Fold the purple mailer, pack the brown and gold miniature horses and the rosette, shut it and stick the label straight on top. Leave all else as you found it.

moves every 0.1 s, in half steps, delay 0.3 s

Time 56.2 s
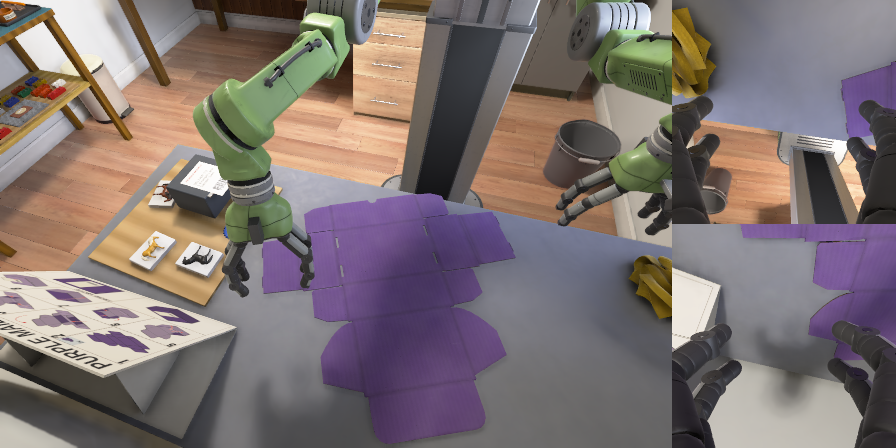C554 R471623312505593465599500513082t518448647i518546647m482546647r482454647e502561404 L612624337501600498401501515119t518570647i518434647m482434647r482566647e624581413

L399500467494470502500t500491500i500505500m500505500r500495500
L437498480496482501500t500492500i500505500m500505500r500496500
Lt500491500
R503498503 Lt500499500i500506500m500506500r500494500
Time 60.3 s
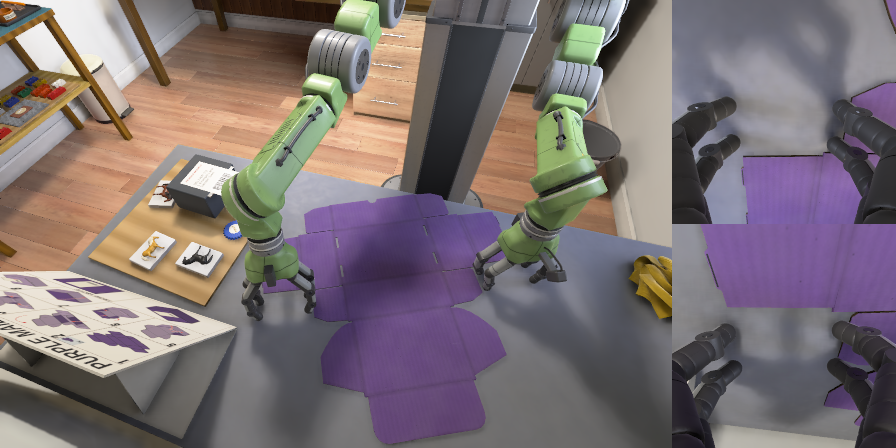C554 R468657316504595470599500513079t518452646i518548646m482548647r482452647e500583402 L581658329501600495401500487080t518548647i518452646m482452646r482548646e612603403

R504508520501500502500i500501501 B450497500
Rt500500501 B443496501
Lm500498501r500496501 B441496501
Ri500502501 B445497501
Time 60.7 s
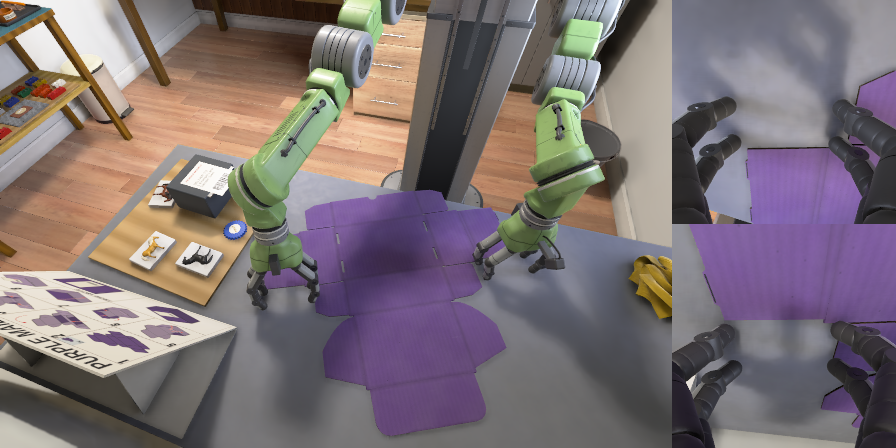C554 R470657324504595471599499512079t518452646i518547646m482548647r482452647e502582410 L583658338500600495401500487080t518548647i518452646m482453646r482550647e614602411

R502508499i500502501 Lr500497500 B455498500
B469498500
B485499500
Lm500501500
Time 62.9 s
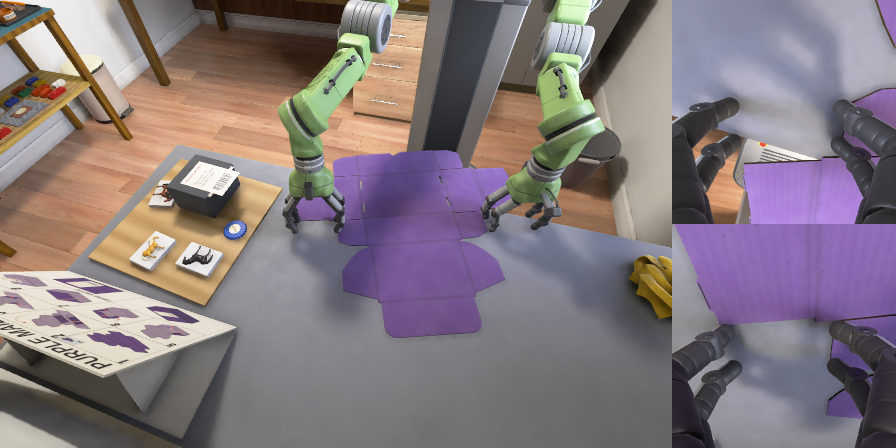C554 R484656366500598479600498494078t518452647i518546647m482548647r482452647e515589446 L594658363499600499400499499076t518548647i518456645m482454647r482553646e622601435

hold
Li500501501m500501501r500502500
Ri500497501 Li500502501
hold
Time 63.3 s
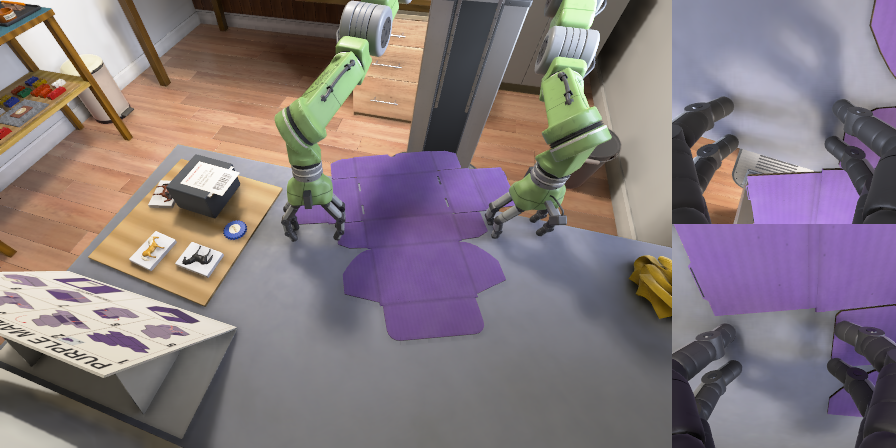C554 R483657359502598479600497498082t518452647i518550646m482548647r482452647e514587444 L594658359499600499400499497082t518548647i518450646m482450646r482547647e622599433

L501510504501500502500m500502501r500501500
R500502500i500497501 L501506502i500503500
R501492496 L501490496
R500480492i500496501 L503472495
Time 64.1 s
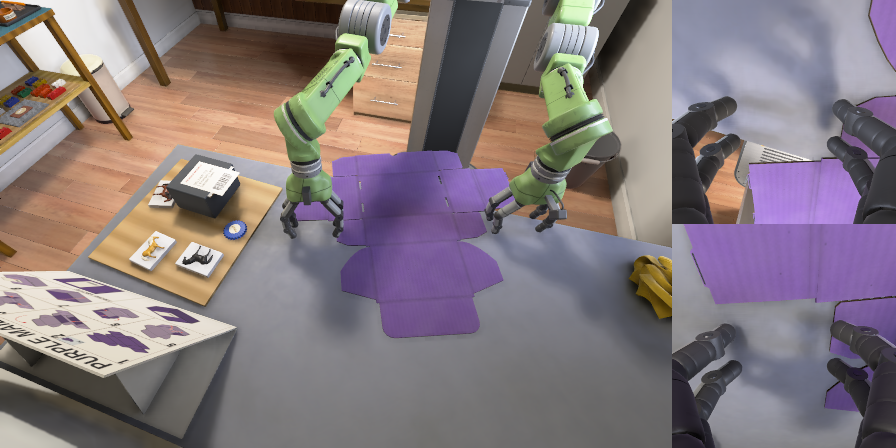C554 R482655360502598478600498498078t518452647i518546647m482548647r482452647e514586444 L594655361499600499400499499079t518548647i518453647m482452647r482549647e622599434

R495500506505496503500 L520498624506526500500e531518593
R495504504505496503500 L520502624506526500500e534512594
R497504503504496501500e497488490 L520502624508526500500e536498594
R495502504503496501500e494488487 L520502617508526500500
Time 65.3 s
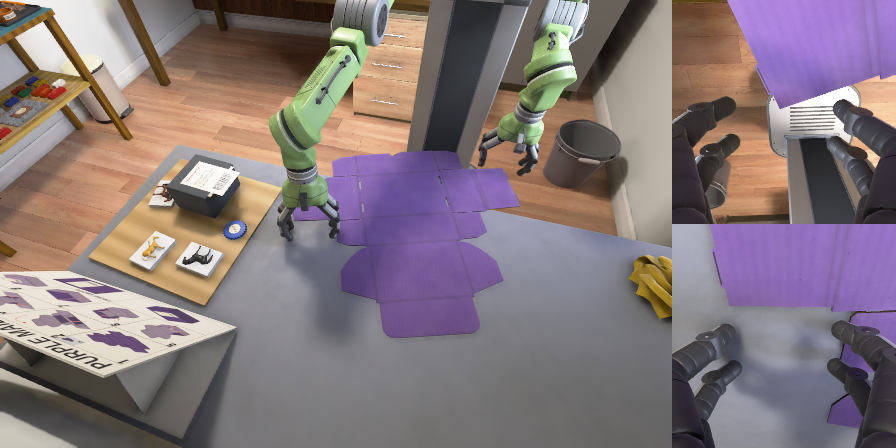C554 R480657361501599485600500504080t518452647i518548647m482548647r482452647e512579439 L603660411500600507407498537080t518548647i518452647m482452647r482549647e637604476

R522504537506516500500 L533494458501504491500
R522504535506516500500 L531496459501502491500
R521504533506516500500i500502500 L531496459501502491500
R522504535506516500500 L531496459501504491500
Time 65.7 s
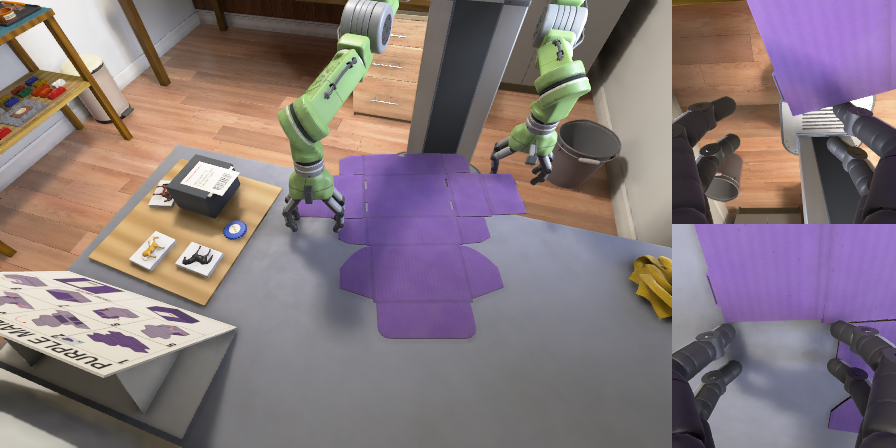C554 R483657367500599487600499492079t518452647i518547647m482548647r482452647e515586444 L610660402506599509408502539080t518548647i518452647m482452647r482549647e635604469

R522504535506518500500 L531494459501504491500
R522504535504518499500i500503500 L532494461501504491500
R522504535504516499500 L532496461501502491500e493504458
R519504534506514500500 L528496462502502493500
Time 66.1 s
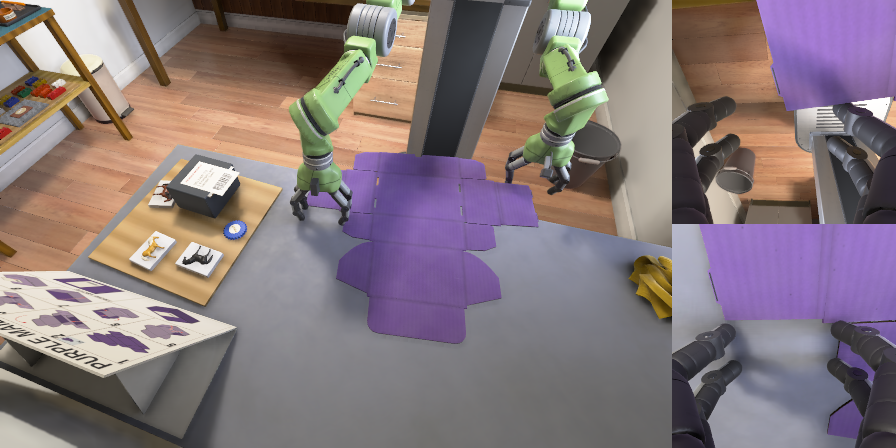C554 R487658373499600491598500480079t518452647i518547647m482548647r482452647e518591449 L617659393512599511409507541080t518548647i518452647m482452647r482549647e632603461

R515504529504510501500 L519496473501502496500
R511504522 L508496487499502496500
R507502515502502499500 L501498497
Ri500499500 L500498500
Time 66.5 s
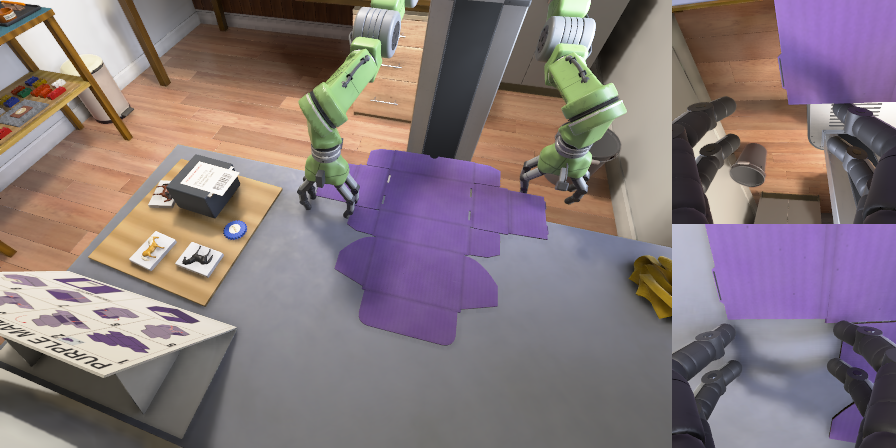C554 R491658380498600494595500469081t518452647i518549646m482548647r482452647e521595454 L623658385518598513410511543080t518548647i518452647m482452647r482549647e631603453

R501502504i500499500
Rt501500499
R503498501i500498500 L501494502t500503500i500496500m500497500r500503500
R504478505498502501500 L499470504t500509500i500491500m500491500r500508500
R508458512496510501500i500498500 L494448506t500514500i500486500m500486500r500513500
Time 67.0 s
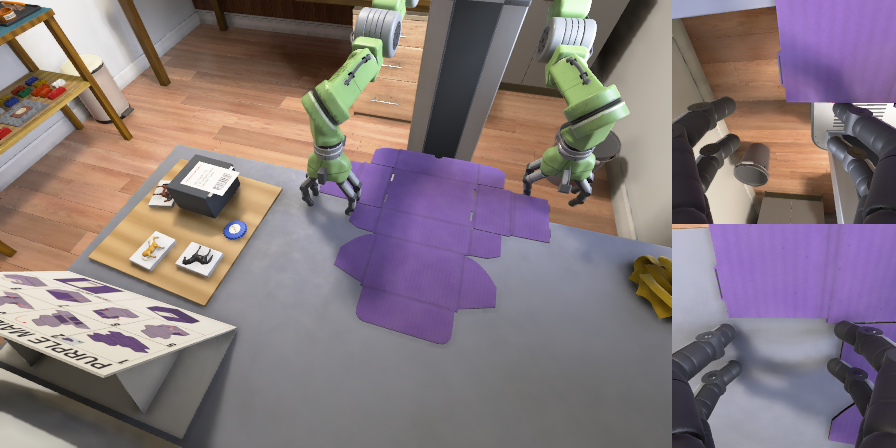C554 R492658382499600495595500468082t518452647i518550646m482548647r482452647e522596456 L623658384519597512411512544080t518548647i518452647m482452647r482549647e631603451

R534458542491532499500 L461456504497498503500t500517500i500484500m500483500r500517500
R563472574486556496500t499500501e547544596 L425478503496496508500t500517499i500483499m500483499r500518499
R580480594481572493500 L395496500495494510500t500510499
R583482598477576493500 L379504496493494511500t500504500i500494500r500505500
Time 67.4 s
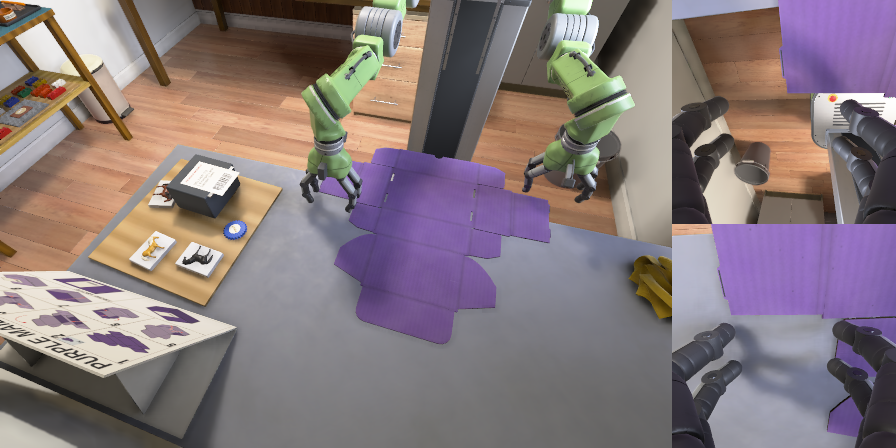C554 R492654382498600494594500465080t519452646i518548646m482548647r482452647e523595458 L623653384519598512411512543098t518557647i518443647m482443647r482556647e631600451

R581484590474576489500 L370508495493494511500t500502500
R576484581470576486500 L369508495493494511500t500501500
R571484572466572486500 L369508495491492511500
R569484566462570485500 L370508495492492513500
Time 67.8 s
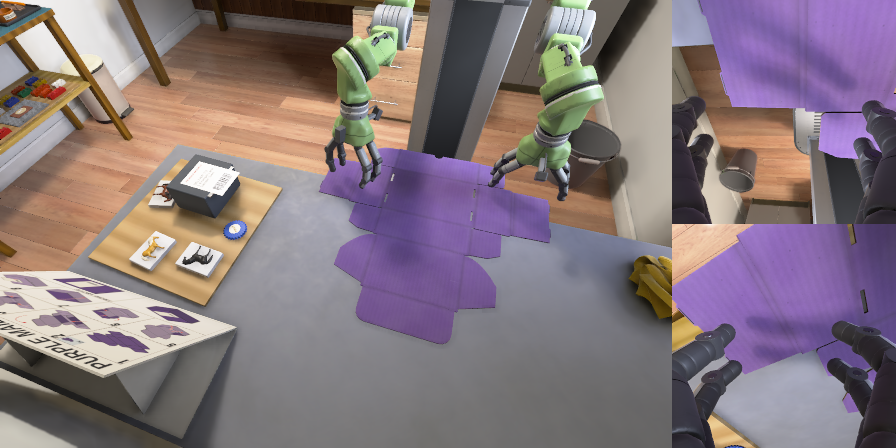C554 R507649399495598481568489427080t518452647i518548646m482548647r482452647e535604482 L603651384513599509409509540126t518573646i518426646m482426646r482574646e625597449

R566486563457568484500 L373508496492494513500
R564488564455566483500 L382510497491494511500
R563494562453564485500 L420514498494496508500
R561502560456558487500 L464518499
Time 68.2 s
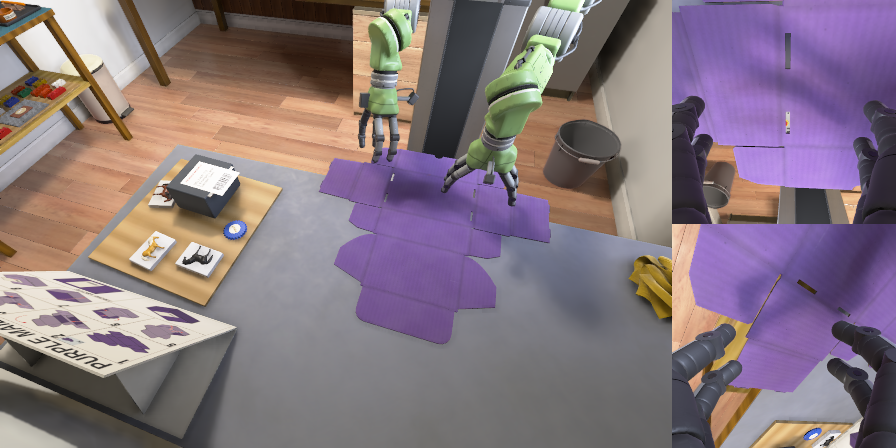C554 R522645414489592461521464409080t518452647i518548646m482548647r482452647e544607511 L575653382506600504406504535126t518574646i518426647m482426646r482574647e615595443

R547526544462538493500 L492522500497500505500
R531552524469518501500 L500524500
R516564505477506505500 L504524499
R508560491483502505500 L504524499
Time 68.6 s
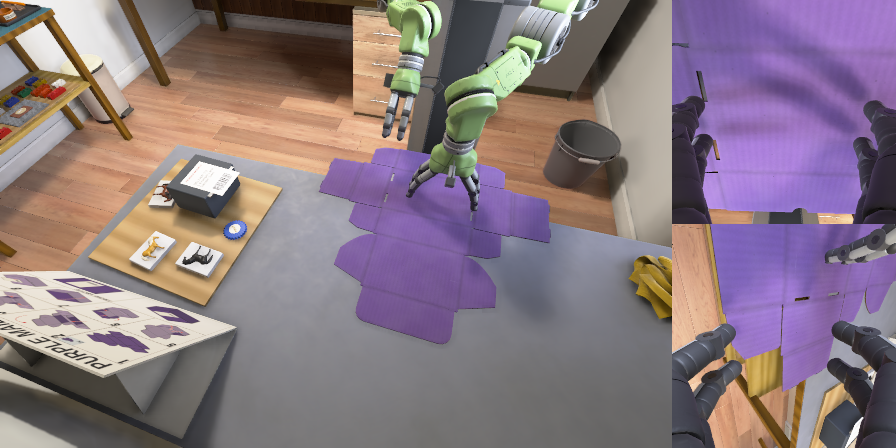C554 R534644426475578442477437426080t518452647i518548646m482548647r482452647e539604538 L558656382502600501405501532126t518574646i518426647m482426646r482574647e607594440

R496538468491500505500 L504526501
R486514450 Li500502500m500501501
R485490452
R490474468 Lt500499501i500503501
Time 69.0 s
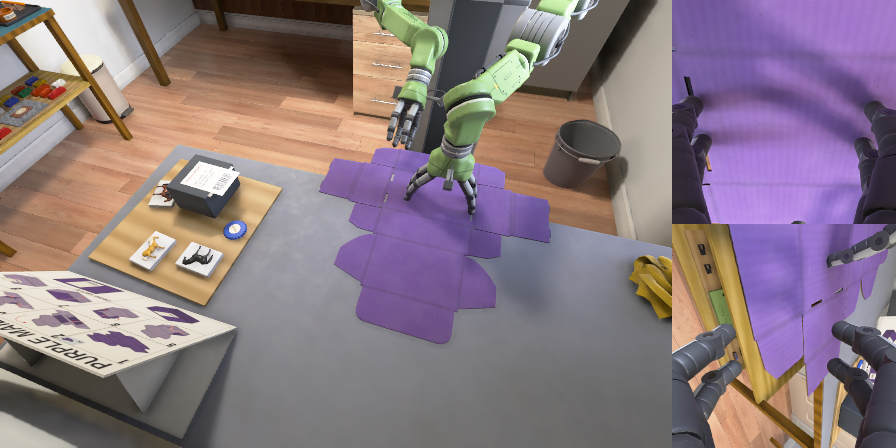C554 R538654428468565431472424441080t518452647i518548646m482548647r482452647e529606542 L557658381500600499405500532126t518575646i518425646m482425646r482575646e607595440

R496462480 Lm500502501
R498454486501500497500 Lm500503502
R496452482503500497500t501504500 Li500504502r500498501
R494452475507500496500
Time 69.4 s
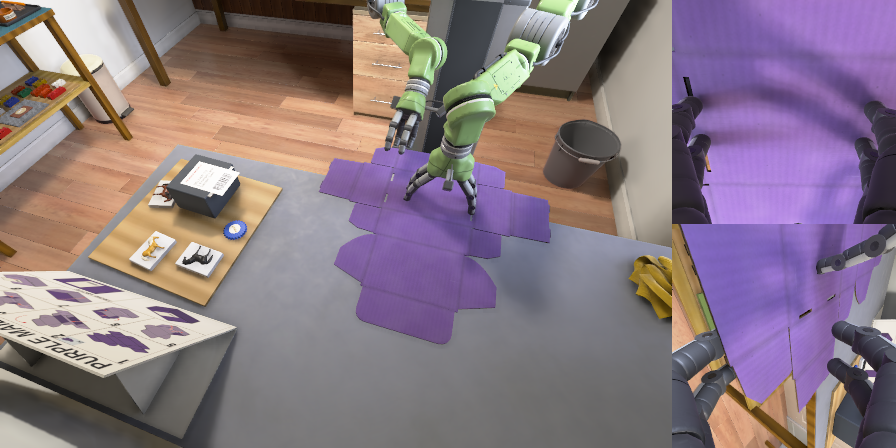C554 R535654420468564431473423441081t518450647i518548646m482548647r482452647e535609537 L557658381499600499405500532126t518575646i518424646m482424646r482575646e607595440

R490452461511500494500t501506500 Lm500504502
R484454450513500494500 Lr500498501
R481464441513500494500t500506500 Lt501498501i500505502r500497501
R480474435511502494500t500507500 Lt501498501m500505502
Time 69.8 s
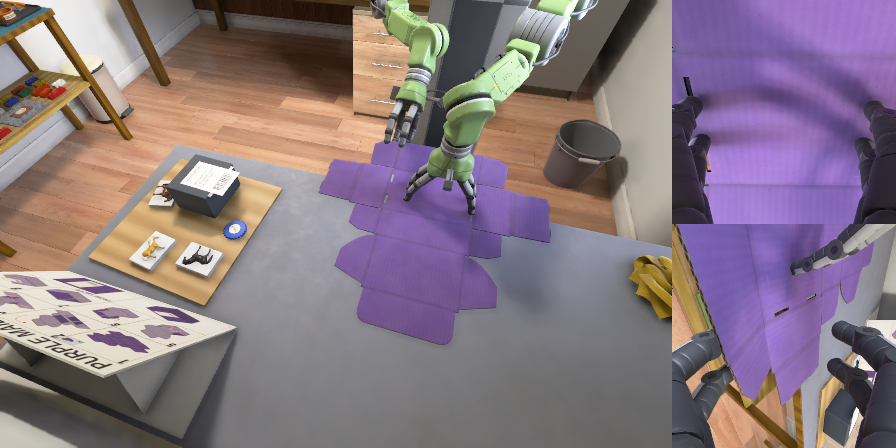C554 R534645417469567432473426439083t519449647i518548646m482548647r482452647e537608534 L557658381499600499405500531126t518575647i518425646m482424646r482575646e607595440

R479490433511502494500t500508500 Lt500498500m500505501
R480502435511500494500t500508500
R482512443511500494500t500508500
R485516452513500494500 Lt500497501i500505502m500506502
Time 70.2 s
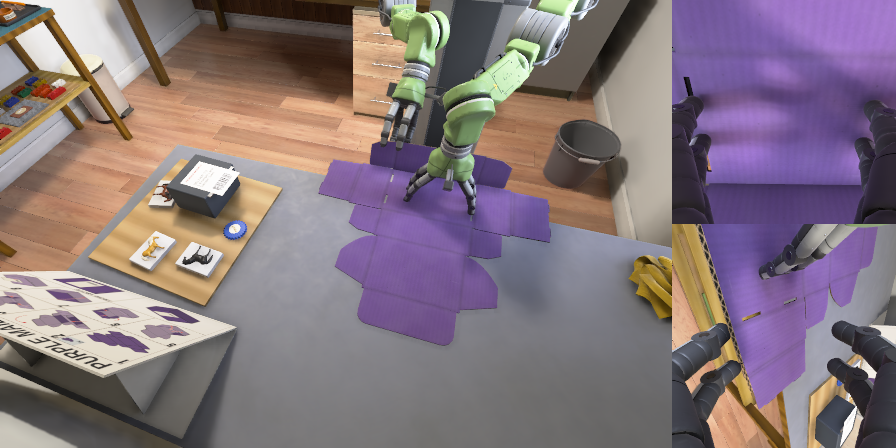C554 R531638407472574439470432433083t519449646i518548646m482548647r482451647e542609520 L557658381499600499405500531126t519575647i518425646m482425647r482575646e607595440

R491512471t500507500 Lr500496502
R496506487 Li500506502
Rt499505500 Lm500506503r500495502
Re501550483
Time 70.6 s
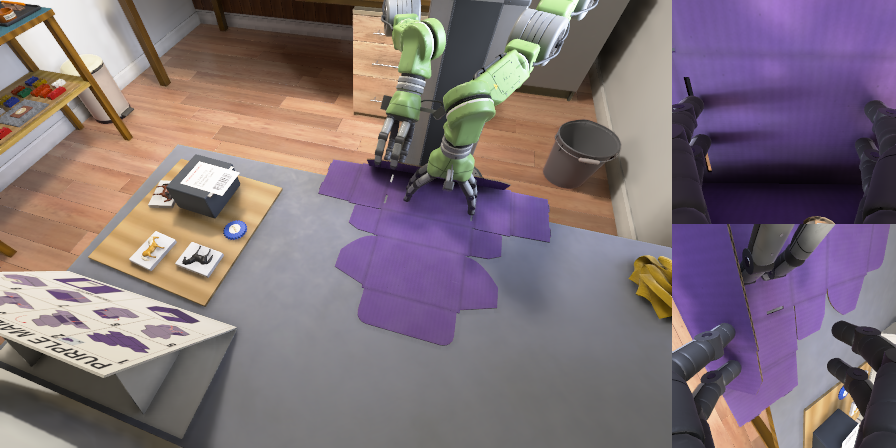C554 R527641396475580445467440427079t519452646i518548646m482548647r482452647e543609504 L557658381500600499405500531126t519575646i518425646m482425646r482575646e607595440

R499502496500502500500 Lm500507503
Rt500504501 Lt500496502i500506502r500494502
R499502498 L506526505502502499500
R496502522498500501500t500503501
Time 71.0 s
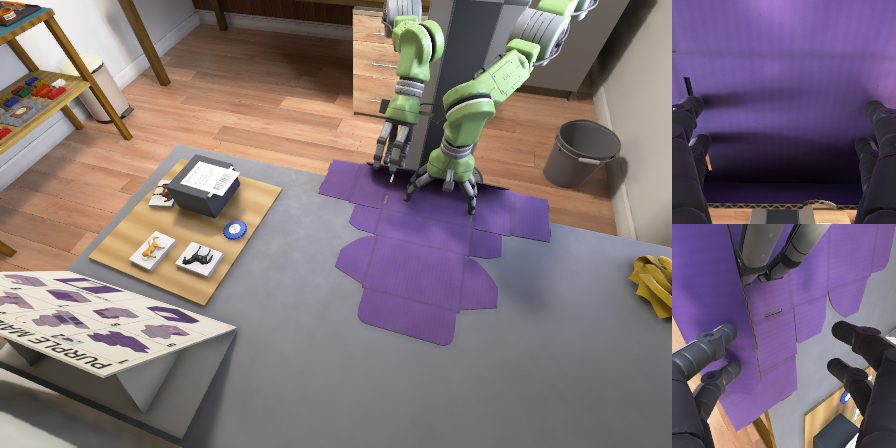C554 R527641395476581447467441426078t518454646i518548646m482548647r482452647e543608502 L557658381500600499405500531126t519575646i518425646m482425646r482575646e607595440

R492502549498498501500t500503500
R482514562t500501500 Lm500508503
R471526562t500499500 Li500506503r500494503
R460536552
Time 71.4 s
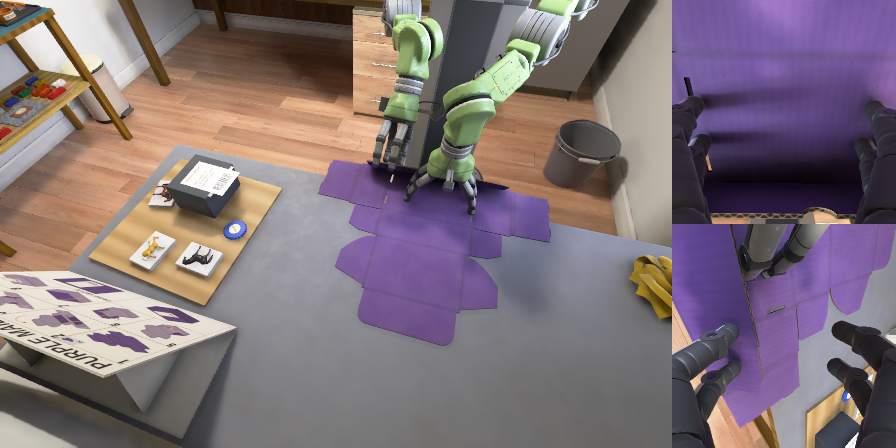C554 R526641398476581446467441426076t518456647i518548646m482548647r482452647e543608504 L557658381500600499405500531126t519575646i518426646m482425646r482575646e607595440

R454534540t500498500 Li500507503r500493503
R459520509t500498499 Lm500509503
R467504477 Lt499496501
R482494451504500499500t500499500
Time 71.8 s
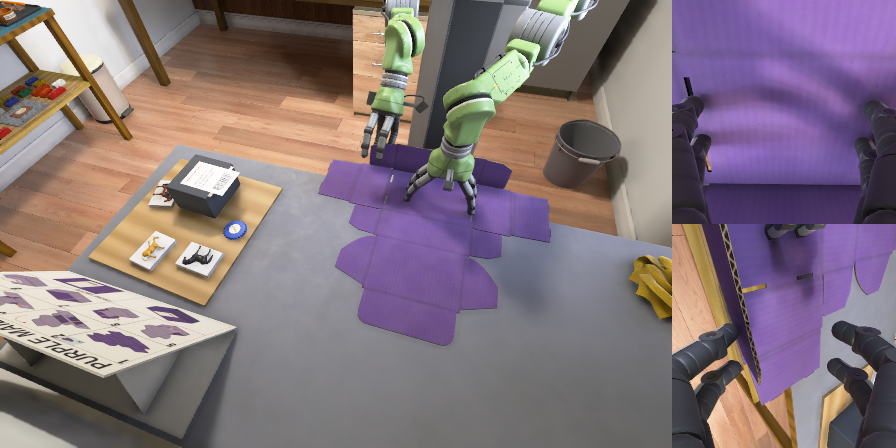C554 R519646410477581446467441426077t518455647i518548646m482548647r482452647e545609517 L557658381499600499405500531126t519574647i518425647m482425646r482575647e607595440

R496490440506500494500
R510490440507500487500 Lm500509504
R523494447507500481500 Lm500510504
R535498458506498479500 Lr500492502
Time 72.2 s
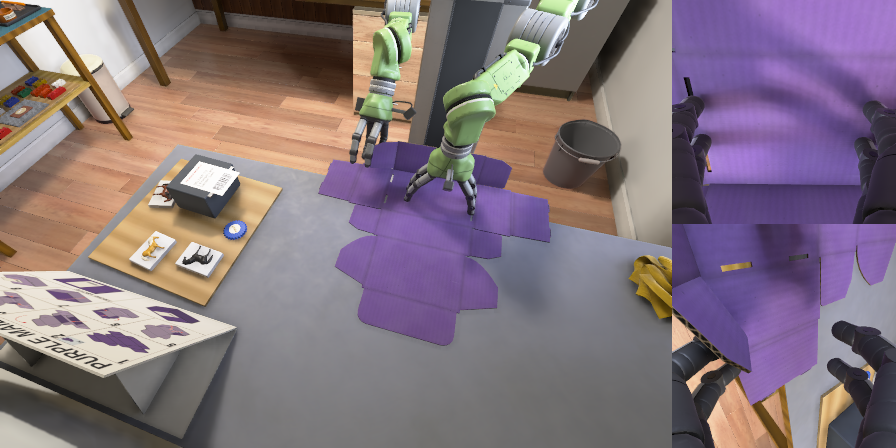C554 R514647405477582447467443425081t518451646i518548646m482548647r482452647e545609513 L557658381499600499405500531126t518574646i518425647m482425646r482575646e607595440

R540500468505498484500t501502500 Lt500497502
R518498492509500495500t501502500 Li500508502
R487490512510500505500
R453486531512500511500 L506526506500502500500m500511504r500493503
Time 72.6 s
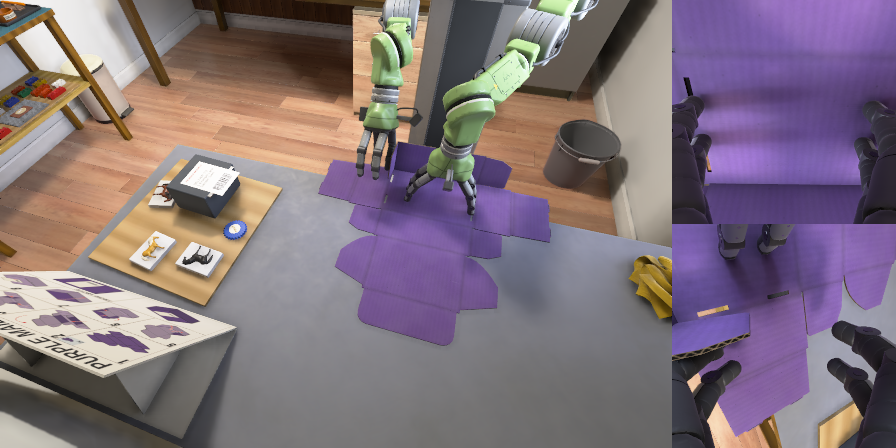C554 R519646395488587451461451422080t518452647i518548646m482548647r482452647e542608500 L557658381500600499405500531126t518574646i518425647m482425646r482574646e607595440

R433484540512500511500 L506526506498502501500t501497501
R430482530511496496500t500499500 L506526506494502502500i500505502
R437478514509488476500 L506526506489502504500
R455472489509480455500 L507526508481502506500i500504502
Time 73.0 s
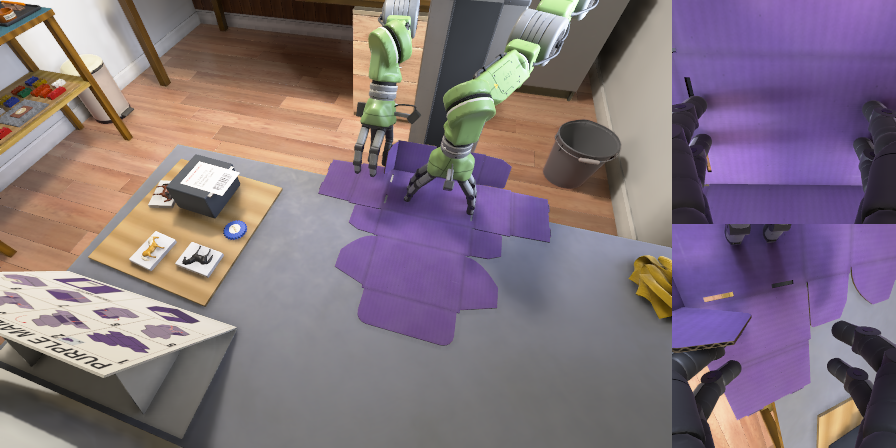C554 R515644399485589457463455419079t519453647i518548646m482548647r482452647e541606498 L557658381499600498405500531126t518574647i518428647m482425646r482574646e607595440

R471470469509474441500 L507526508475502508500i500503502
R480472464508474432500 L507526508471502509500t500498500i500503501m500511504r500493503
R484482469507478431500 L506526506469502510500i500502501
R487498479506482433500 L506528506467500508500
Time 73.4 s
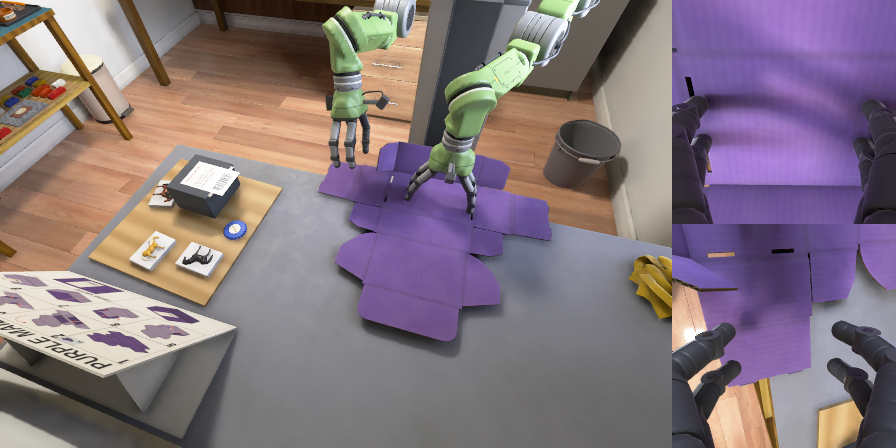C554 R504639400509593463464469412079t519452647i518548646m482548647r482452647e536601491 L557658381495599487405500531126t519573647i518428647m482425647r482574646e610599445

R489512487503488436500 L506528505467500508500t500499500i500501501
R491524492502494439500e424488453 L505528503467502508500i500501500m500511503e524522530
R492532494502498441500 L504528501467500508500
R491542484502498453500 L504528501465500509500i500500499
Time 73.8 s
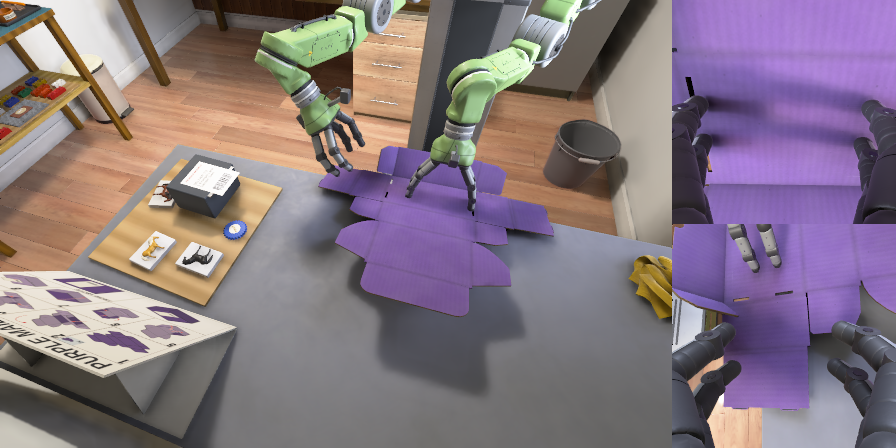C554 R502636396557578473468490406080t519452647i518548646m482548647r482452647e517589473 L557657382488593465405500531126t519573647i518428648m482426647r482574647e618605456

R491548471501500468500 L504526499467500508500t499500501
R500550460499500484500 L503526495478500505500i500499500
R511546455 L502524493m500511504
R530532461e519536486 Li500499500e497516497
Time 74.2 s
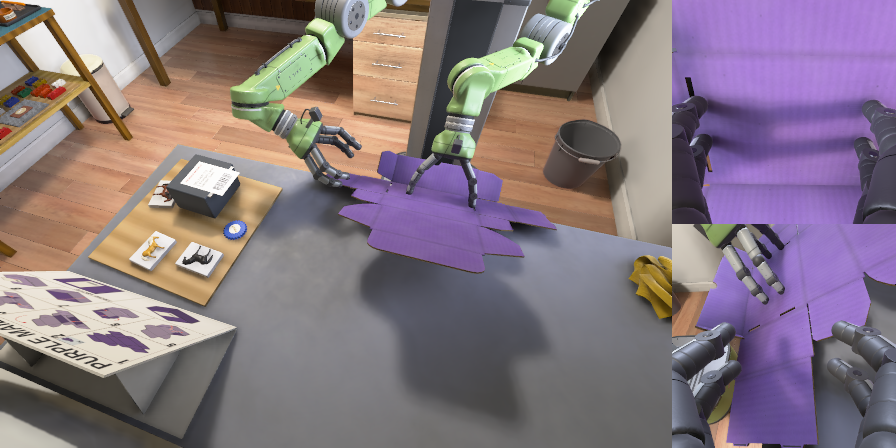C554 R501642394583551476470504405080t519452647i518548646m482548647r482452647e501586463 L558657383481580444405500531126t519573646i518428647m482426646r482574647e627610467

R544514474e541548510 Lt500500499i500499500
R543490497e547544529 Le494506495
R528466516 Li500499500m500512504
R525462528
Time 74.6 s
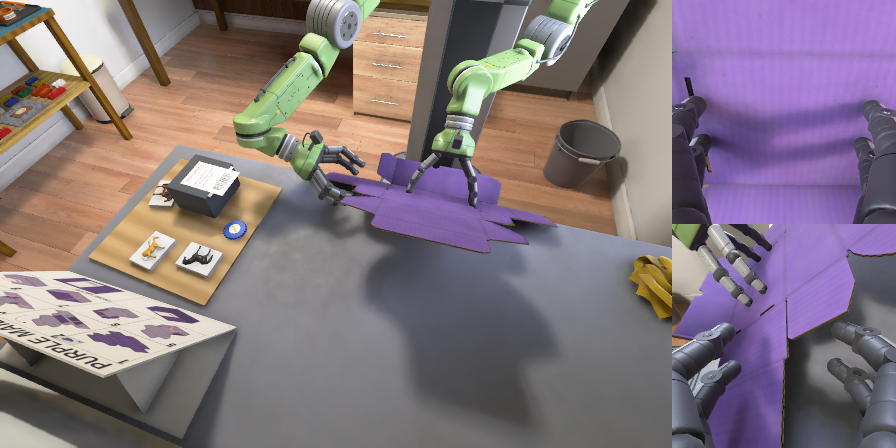C554 R505649387585546476470505405080t519452647i518548646m482548647r482452647e497588455 L558657384479576439405499532126t518573647i518427647m482425646r482574647e630612470

R529460526
R541464516i500499501
R549472508
R549484497e532498515 Lt500500501e494506495
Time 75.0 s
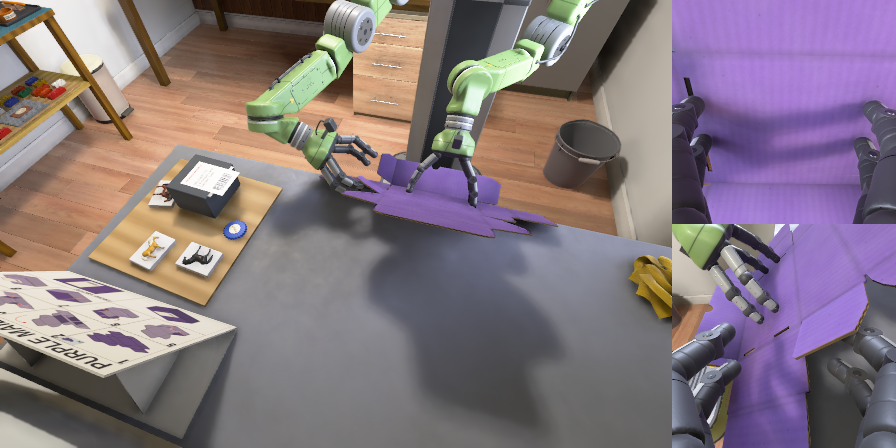C554 R512642391584547475469504405081t519452647i518549646m482548647r482452647e506595462 L558657384479576439405500532126t518574646i518426647m482426646r482574647e630612470

R547492489i500497500
R541500485
R534506483i500497500 Lm500512504r500492502
R519506486 Lt500501500m500512505
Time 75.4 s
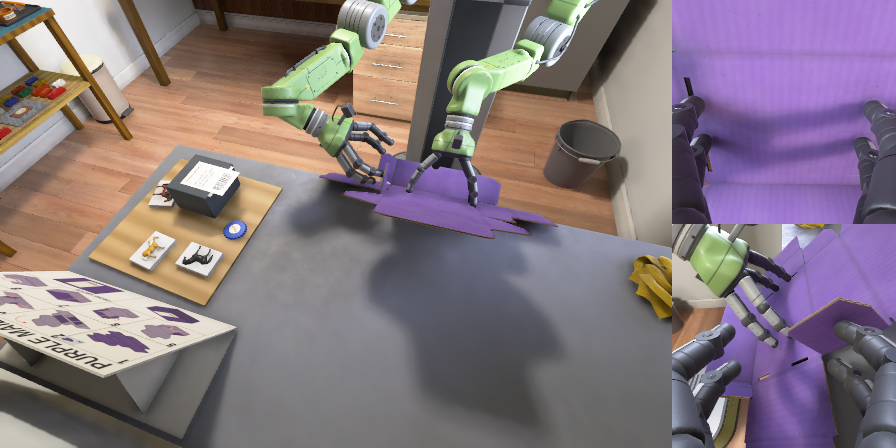C554 R521637393584547475469504405081t519452647i518550647m482548647r482452647e514596468 L558657384479576439405500532126t518574647i518426647m482426646r482574647e630613470

hold
R501502496 Lr500492503
R501502497502500499500
Lm500512504
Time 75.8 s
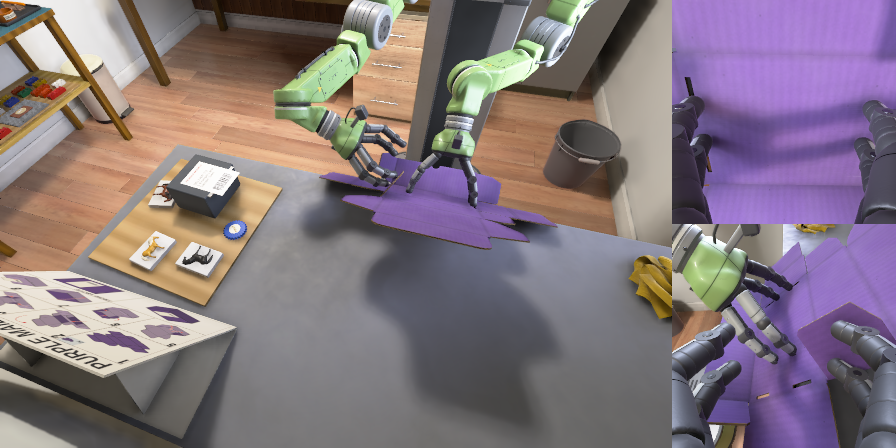C554 R527637391585547475470505405079t519452647i518547647m482548647r482452647e517597468 L558657384480576439405500531126t518574647i518426647m482426647r482574646e630613470

Ri500501500
R499504496 Lt500499500
hold
R484504501 Lm500512503
R453506511i500501500 Lt500499500r500491504
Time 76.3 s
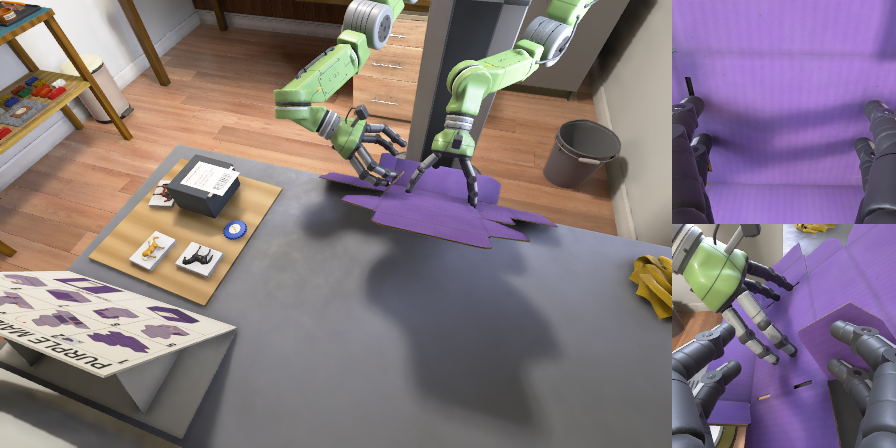C554 R527637391585547475469505405079t519452647i518547647m482548647r482452647e517597468 L558657384480576439405500531126t518575647i518426647m482426647r482574646e630613470

R426506519 L501524489505500496500
R419506521499498503500 L501522489513500494500i500501500
R430504518495490510500t499495500i500506500m500505500r500495500 L500524487522500491500
R454496508488476527500t499489500i500511500m500511500r500490500 L500524487530500488500t500498501m500511504
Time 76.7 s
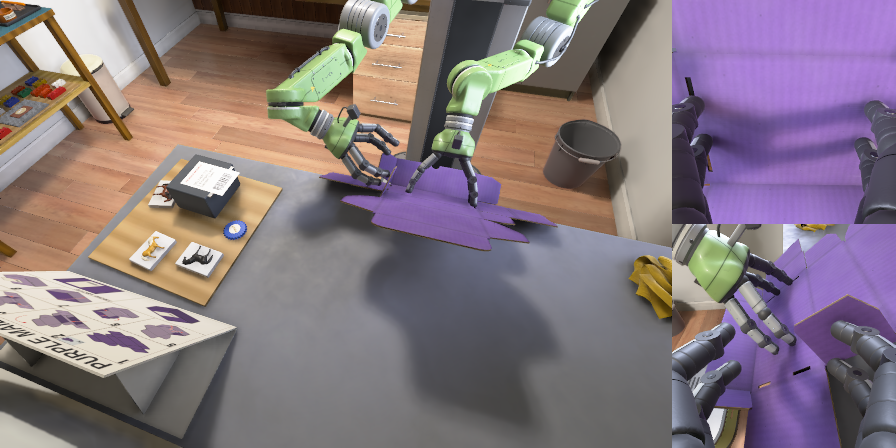C554 R521637393585547475469505405079t519452647i518547647m482548647r482452647e515596468 L558657384480577439405500531126t518575646i518426647m482426646r482575646e630613470

R477488499479462540500t500484500i500515500m500516500r500485500 L500526487538500486500
R489484493473454548500t500483500i500517500m500517500r500483500 L500526487541500483500
R494484494472452551500t500487501i500516500m500516500r500484500 L501528489541500483500i500502501m500512504r500491503
R496484495472452551500t500494500e530486495 L501528491541500485500e472486463
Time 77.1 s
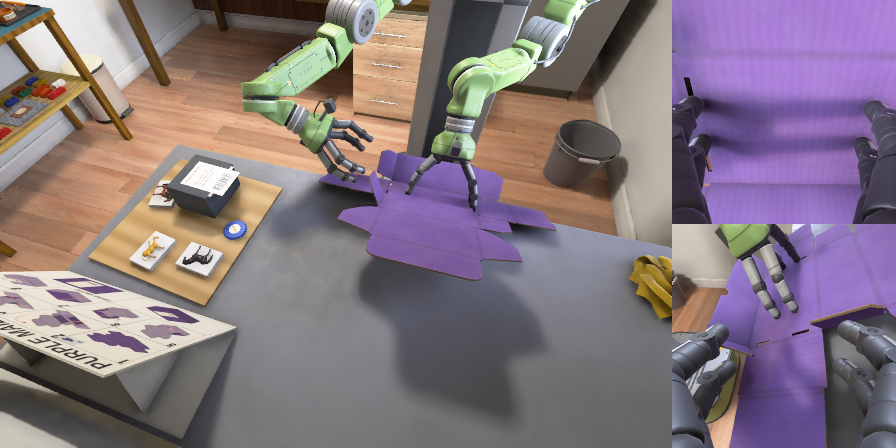C554 R508637396581555481481495402096t518444647i518555647m482555647r482445647e507591466 L557657383484587453405500532126t518574646i518425646m482426646r482574647e625610465

R496484495472450551500t500495499 L501530491541500485500
R497484497472450551500t500497499 L504530492543500484500i500503502
R501484496473452548500 L505518496534500487500t500494500i500505501m500508502r500493501
R506488494476456543500 L506492500518500492500t500489500i500511501m500511501r500489500
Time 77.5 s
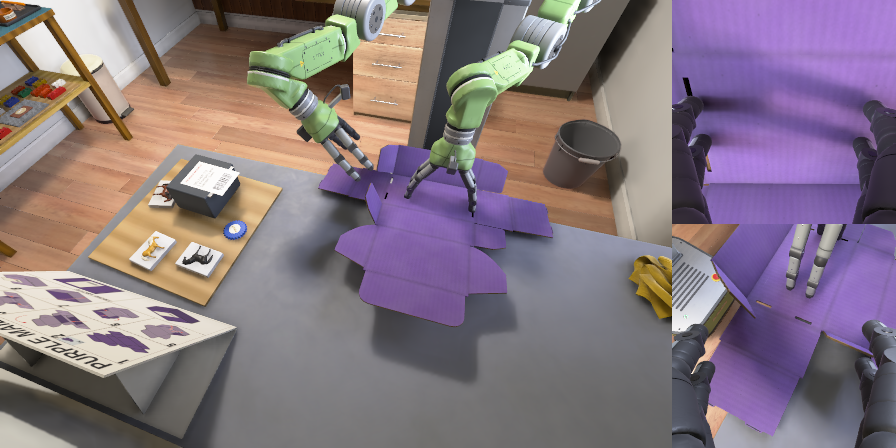C554 R506634396561579492521474406126t518429647i518574647m482574647r482426647e512589463 L557658382493598480405499532126t518574647i518425646m482425646r482573647e615604452

R517488495480460538500t500501500 L510458505t500488500i500512500m500513500r500487500
R529490497486464534500 L515420508t500490500i500511500m500511500r500489500
R541490496489470526500 L527400512496506501500t500493500i500511499m500510499r500489499
R552496492495476518500 L542404512493516498500t500495500i500511500m500511500r500489500
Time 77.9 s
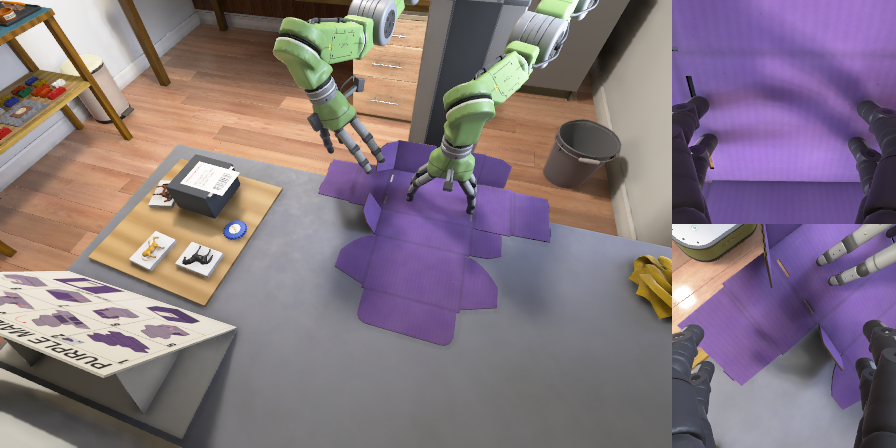C554 R505632395534594492559472425126t518425646i518574647m482574647r482426647e520592465 L557657381501600501405500531117t518566647i518433647m482434647r482566647e607596440

R559502488500478515500 L556426505489532493500t500495500i500511500m500510500r500495500
R564504484502480512500 L569456499483554486500t500494500i500505500m500505500r500495500
R564502484504482511500 L577480497478568484500t500493500i500504500m500503500r500496500
R565502486504482511500 L577488499474574483500t500495501i500513500m500514500r500486500
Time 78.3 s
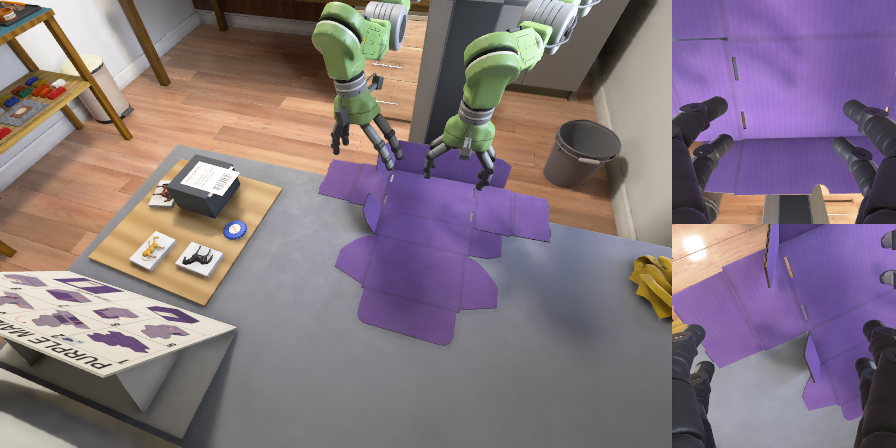C554 R514631393519598491578480441126t518426647i518574647m482574647r482426647e527597466 L563638383501600496408502539094t518556647i518447647m482447647r482552647e610590443

R565502486504482511500 L574488502474576483500t500502500i500502500m500501500r500499500
R565502486501482510500 L571488505474578483500t500499500i500498500m500498500r500502500
R565502486503482510500 L568488508474576483500
R565504486503482510500 L564490511474576483500
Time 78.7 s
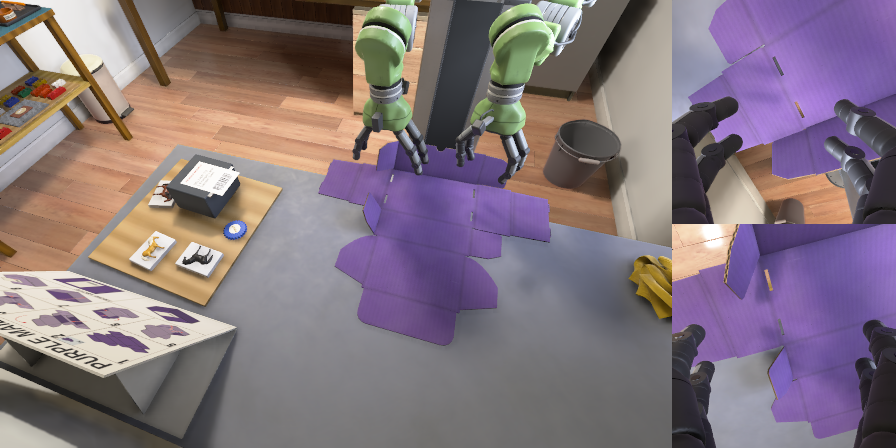C554 R527632389511599496587488452126t518426646i518574647m482574647r482426647e534597464 L579633382505597478438520576077t518549647i518457647m482457647r482544647e619596452

R559510488503484510500 L560490517472572486500
R549528491500486508500 L555496527472564486500
R537548492500490506500 L545506542474548489500
R522574497 L531522559475526495500
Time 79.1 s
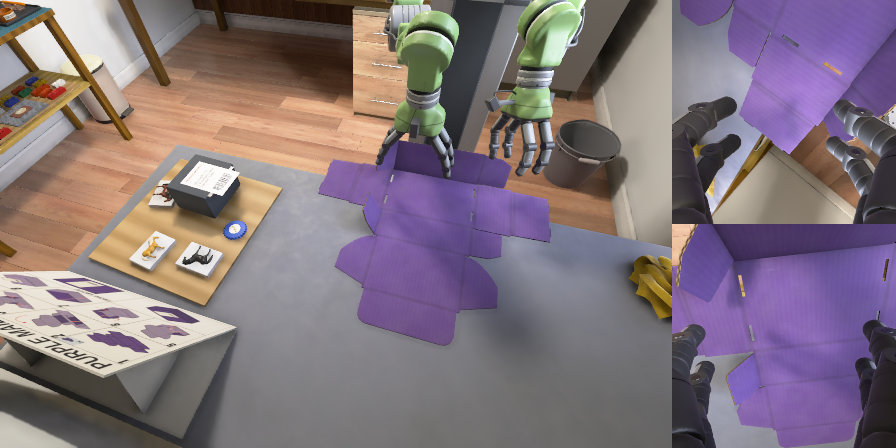C554 R540633386504600499593496464126t518426646i518574647m482574647r482426647e540596460 L592630383498591459489541591080t518549647i518452647m482452647r482548647e630606465

R510586499 L520524557481510500500
R501582502 L508514533
R496568501
R494552502 L498502501500500500500
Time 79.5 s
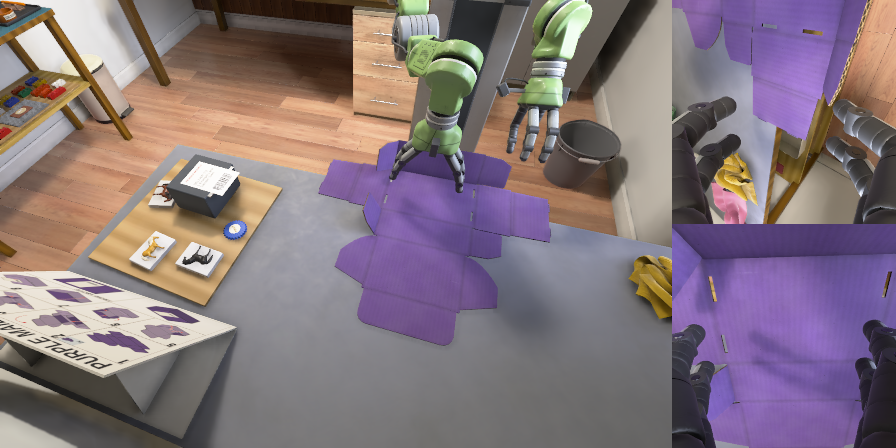C554 R547645385500600501595501469126t518426646i518574647m482574647r482426647e545601459 L601633392489583445516556581080t518549647i518452647m482452647r482548647e643612485

R496538501 L498500501
R499526503
R500526506m500499500r500501500
Ri500499500
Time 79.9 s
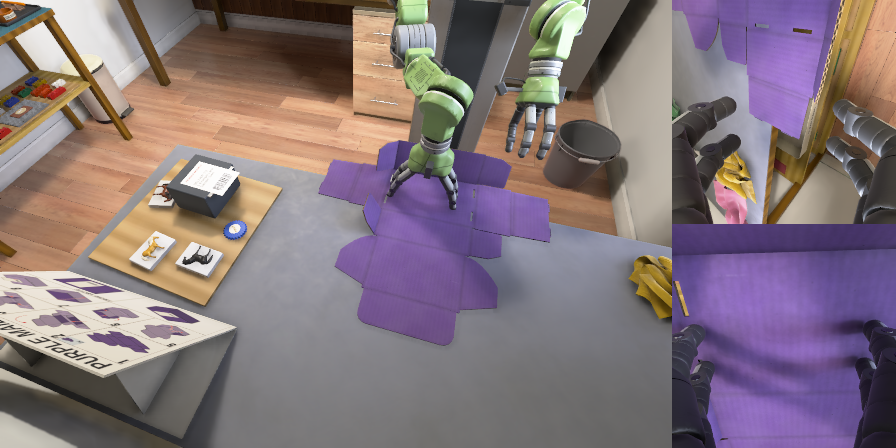C554 R547658384500600500595500469126t518426646i518574647m482574647r482426647e545607461 L601634394488581443517559579080t518549647i518452647m482452647r482548647e647612491

Rt500501501
Rm500499500r500502501
Rt500502501r500503501
hold
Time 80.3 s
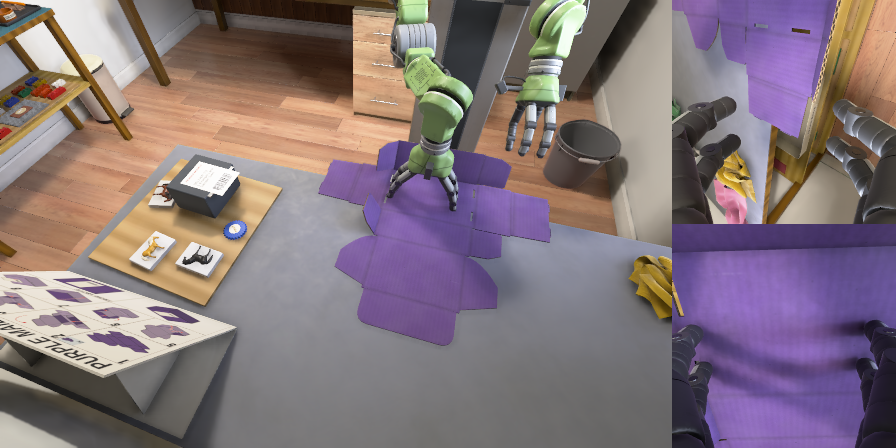C554 R547658384500600499595500469126t518425646i518575646m482575646r482424646e545607460 L602634395488581442517559579080t518549647i518452647m482452647r482548647e647612491

hold
Ri500498501r500504502 L496500495
Rt499503502
Rm500498501
hold
Ri500497501r500504501
